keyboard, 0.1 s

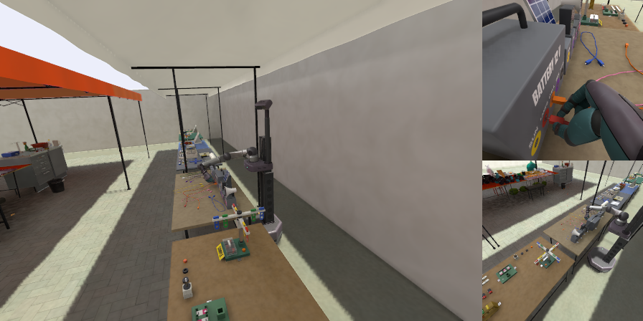R -354 826 2120, 55 83 11, 21 0 -98, 1, tips 15 35 124, 16 57 125, 7 45 63, -10 44 56, -22 42 50. Base. Camera 882, -1 27 96, 100 5 0

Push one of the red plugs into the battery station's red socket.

> d1 w1 x1 thumb 2 2 -1 index 1 -1 0
